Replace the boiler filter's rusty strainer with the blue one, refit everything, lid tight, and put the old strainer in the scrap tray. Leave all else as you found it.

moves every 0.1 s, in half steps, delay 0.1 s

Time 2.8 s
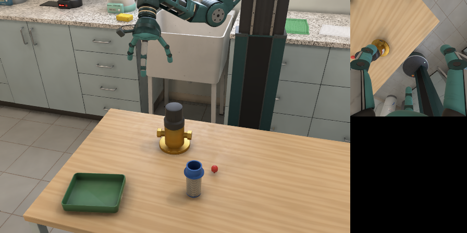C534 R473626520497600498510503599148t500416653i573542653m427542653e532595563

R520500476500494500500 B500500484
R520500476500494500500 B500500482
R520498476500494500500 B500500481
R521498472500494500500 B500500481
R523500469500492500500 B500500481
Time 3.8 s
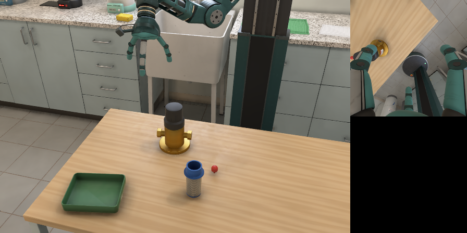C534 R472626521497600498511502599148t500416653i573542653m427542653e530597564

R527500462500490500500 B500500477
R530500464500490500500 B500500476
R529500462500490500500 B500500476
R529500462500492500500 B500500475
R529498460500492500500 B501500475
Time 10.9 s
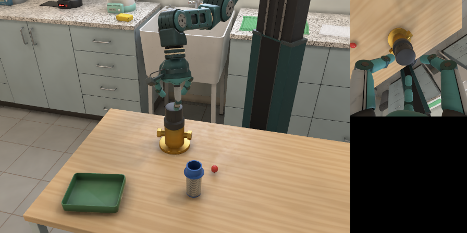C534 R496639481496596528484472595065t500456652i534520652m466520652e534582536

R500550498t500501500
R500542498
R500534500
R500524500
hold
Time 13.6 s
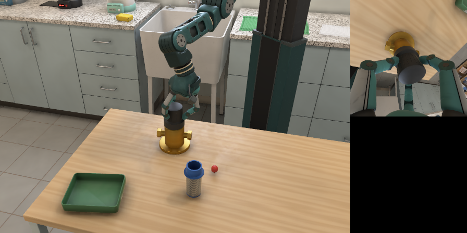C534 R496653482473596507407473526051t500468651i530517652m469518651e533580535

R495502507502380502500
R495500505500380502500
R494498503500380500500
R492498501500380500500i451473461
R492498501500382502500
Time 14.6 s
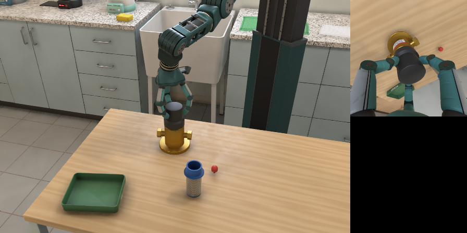C534 R495653483513596475542472413051t500468651i530517652m469518651e533579534

R497498493498382500500t500539478i451473461m549473462
R499498492498382500500i451473461m549473462
R500498492500380500500i451473461m549473462
R501498494500394500500i451473461m549473462
R501498496500418498500i450473461m549473462
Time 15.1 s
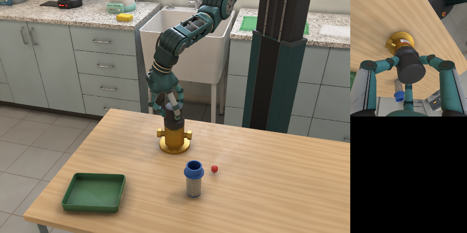C534 R495653482527596500596473497051t500468651i530517652m469518651e533580535

R502498498498448498500i450473461m549473463
Ri450473461m550473462
Ri450473461m550473462
R500498500502500498500i450474461m550473462
Ri450474461m550473462
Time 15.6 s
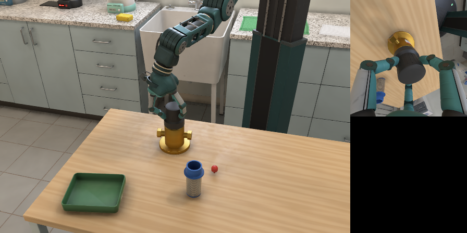C534 R495653482526596507592473527051t500468651i530517652m469518651e534582535

Ri450474461m550474462
R502498500500500500500i450474461m550474463
Ri450474461m550474463
Ri450474461m550474463
Ri450474461m550474463
Rt500521492i470485486m530485487
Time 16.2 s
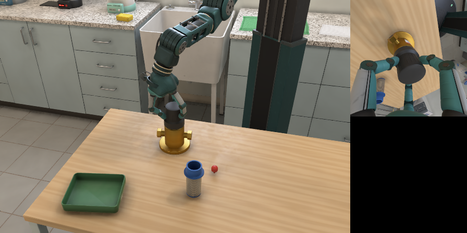C534 R495653482526596508592473527051t500468651i530517652m469518651e534581535

R502500500500496498500t500499500i499500500m501500500
Ri501500500m499500500
R500500500500502500500t500499500i501500500m499501500
R500502502502516500500t500499500i501500500m499500500
R500502502502536500500t500498500i501501500m499501500
R501500504500562500500t500495500i504502500m497502500
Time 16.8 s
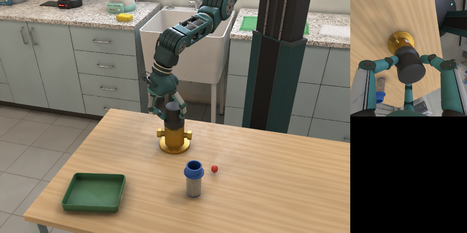C534 R495653482527596507593472524057t500465651i533519652m467519652e533581535

R501500506500590500500t500494501i504502500
R501500508500606500500t500496501
R501498506500612500500i501501500
R503500506502612500500
R503500504502612500500
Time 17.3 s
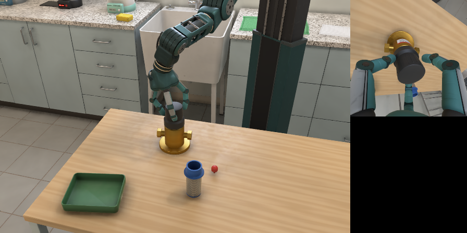C534 R495653482524596485582472450067t500459652i537521652m464521652e533581535

R504500501500612500500
R504500501500612500500
R505500503502610500500
R504498501502610500500
R504498499500612500500
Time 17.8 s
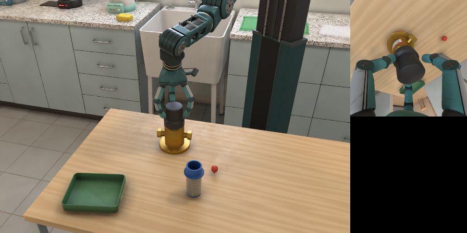C534 R496653482500596472499472404067t500459652i537521652m464521652e533579534

R504500497500612500500
R504500499500612500500
R502498498500612500500
R502500498500612500500
R501500496500612500500
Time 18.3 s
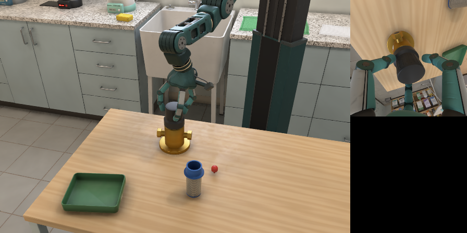C534 R496653482476596486417472452067t500459652i537521652m464521652e533579534

R499502496500610500500
R497500494500612500500
R497500494500612500500
R497500496500612500500
R497500496498610500500
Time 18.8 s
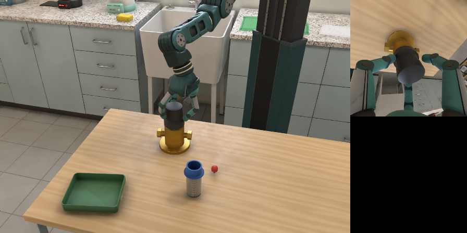C534 R496653481476596514416472547067t500459652i537521652m464521652e533579534

R495500497498610500500
R496500499500598500500
R496500499500578500500
R498500498500550502500
R500502500500522502500
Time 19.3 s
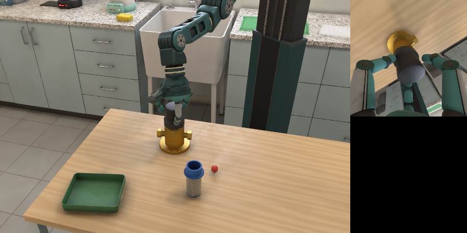C534 R495653481497596527486472595067t500459652i537521652m464521652e533580535

hold
hold
hold
R500498500500496500500t500505500i495497500m504498500
R500498500500494500500i491495500
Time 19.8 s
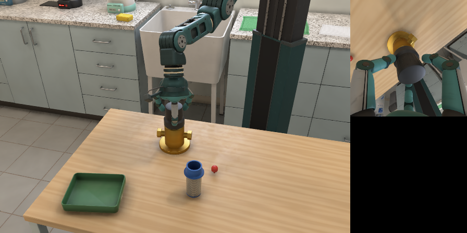C534 R496653481499596528496472596067t500459652i537521652m464521652e533581535

R500500500500494500500t500505500i496498500
R500500502500492500500t500505500i496498500m504498500
R502500500500486498500t500507498i490494497m509495498
R502500500500478498500t500524491i469482485m529483487
R502500502500464500500t500538481i454474468m544474470
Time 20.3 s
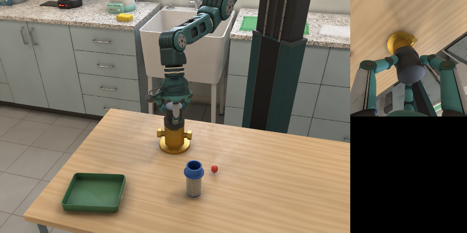C534 R495653481497596527488472595056t500464652i532518653m468519652e533581535

R504500501500448500500t500541476i451472460m549472462
R505498503500424500500t500539478i452472462m548473464
R505498505500404500500t500538479i453473463m547473465
R503498506502394500500t500537480
R503498506502392500500
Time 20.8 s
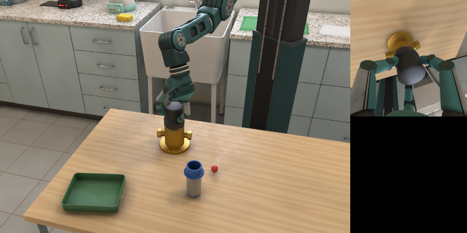C534 R496653481482596520438473573052t500467651i530517652m469518651e533581535

R501498508500390500500
R501498508500390500500
R499498506500392500500
R497498507500392502500
R497498505500392502500
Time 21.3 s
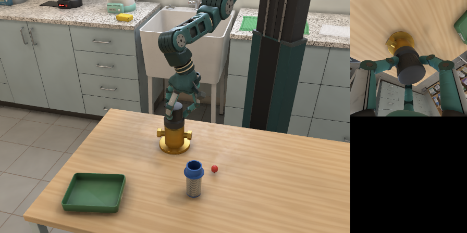C534 R496653482473596498404473496052t500467651i530517652m469518651e533580535

R495498505500392502500
R494498503500392500500
R492498501500392500500
R492498501500392500500
R494498499498392502500
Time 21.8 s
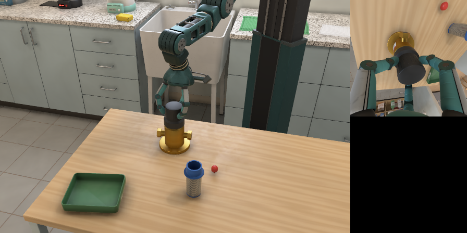C534 R496653483489596475459473413052t500467651i530517652m470518651e532579534

R493498497498392502500i452473463m547474465
R493498497498390500500i452473463m547474465
R493498495498390500500i452473463m548474465
R495498495500392500500i452473463m548474465
R497498493500392500500i452473463m548474465
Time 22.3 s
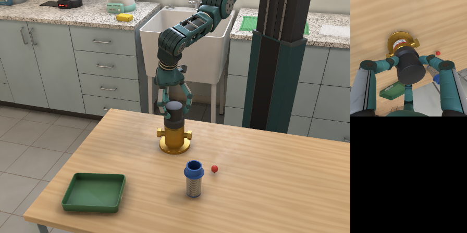C534 R495653483515596477552472419052t500467651i530517652m470518651e533580535

R497498493498392498500i452473463m548474465
R499498492498392498500i452473463m547475465
R499498492498394500500i452473463m548475465
R501498494498414500500i452473463m548475465
R501498496500438498500i452473463m548475465
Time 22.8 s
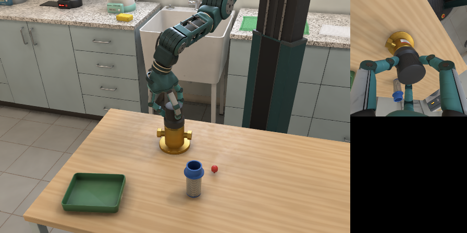C534 R495652482527596500596473499051t500468651i530517652m470518651e533580535

R500498498500466498500i452474463m548475465
Ri452474463m548475465
Ri452474463m548475465
Ri452474463m548475465
Rt500529487i460479476m539480477
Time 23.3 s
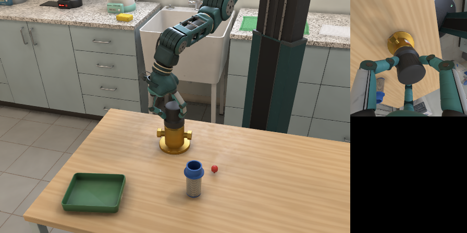C534 R495652482526596508592473528051t500468651i530517652m469518651e534581535

R502498500500498498500t500510497i485492495m515492495
Rt500499500i500500501m500500501
Rt500499500i501500500m499500500
R500500500502508500500t500499500i501500500m499501500
R500502502502528500500t500499499i501500499m499501499
R500502502500550500500t500497500i502501500m497502500
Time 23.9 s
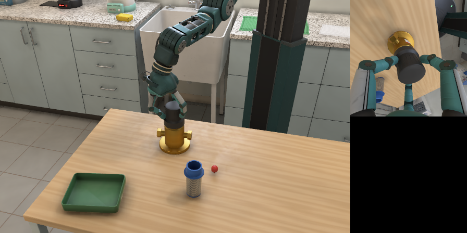C534 R495652482526596508592473527057t500465651i533519653m467519652e533581535

R501500504500578500500t500496500i502501499
R503500507500600500500t500498500m499501500
R503500507500608500500t500499500i502501500
R503502506500612500500t500499501m499500500
R503500504502612500500t500498501
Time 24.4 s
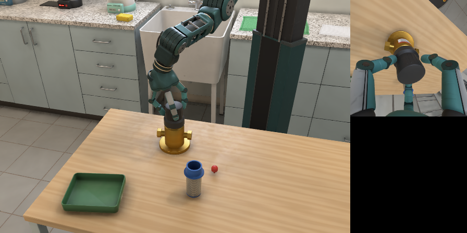C534 R495652482525596488587472459063t500461651i535520652m465520652e534582535

R503498504502612500500t500498501
R504498501500612500500
R505500503500612500500t500499500
R506500501500612500500t500499500
R504500501500610500500
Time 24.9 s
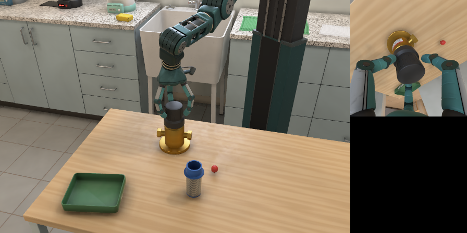C534 R495652482502596472508472404065t500459652i536521652m464521652e533580535

R504500499500612500500
R504500497500612500500
R504500497500612498500
R502500498500612498500
R499500496500612500500
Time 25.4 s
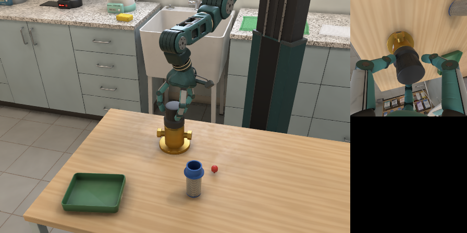C534 R496652482478596484422472443066t500459652i536521652m464521652e533580534

R499498496500612500500
R499500496500612500500
R497500496500610500500
R497500494500610500500
R495500497500612500500
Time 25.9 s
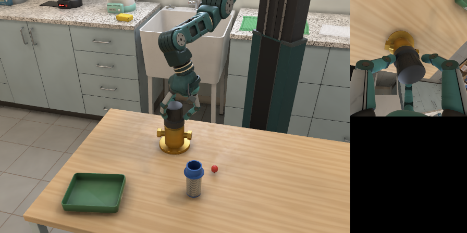C534 R496652482475596511411472537066t500459652i536521652m464521652e533580535

R495500497500612500500
R496500499498608500500
R496500499498588502500
R498502498500564500500
R500500498500534500500
